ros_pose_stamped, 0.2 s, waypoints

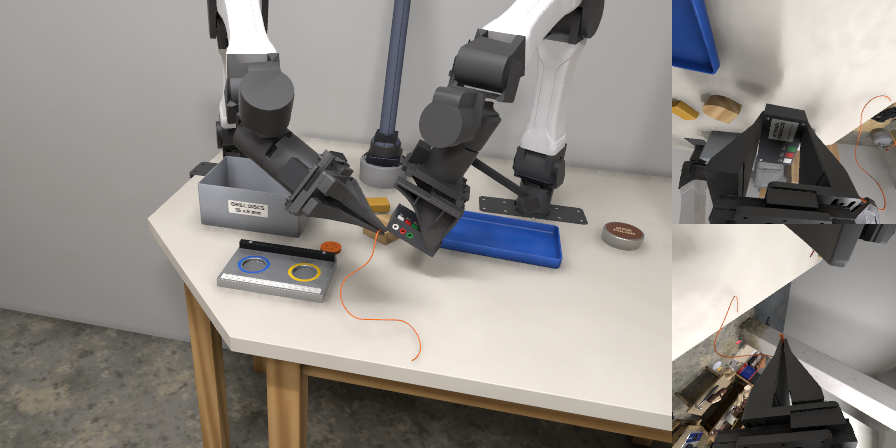R 480 48 153, 29 85 -44, -30 52 80, 2. L 349 119 77, 2 -41 -91, 100 -4 4, 49. Camera 1067 108 483, -86 -16 -49, -21 98 4
right_pose: {position: {x: 0.4802, y: 0.0479, z: 0.1528}, orientation: {x: -0.061, y: 0.847, z: 0.485, w: 0.208}}
right_gripper: {position: 0.0025}
left_pose: {position: {x: 0.3487, y: 0.1189, z: 0.0772}, orientation: {x: 0.707, y: 0.676, z: -0.136, w: 0.157}}
left_gripper: {position: 0.0493}

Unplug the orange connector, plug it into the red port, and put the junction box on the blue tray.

right_pose: {position: {x: 0.4746, y: 0.0510, z: 0.1471}, orientation: {x: -0.062, y: 0.853, z: 0.488, w: 0.175}}
right_gripper: {position: 0.0000}
left_pose: {position: {x: 0.3676, y: 0.1162, z: 0.0817}, orientation: {x: 0.705, y: 0.675, z: -0.111, w: 0.187}}
left_gripper: {position: 0.0393}
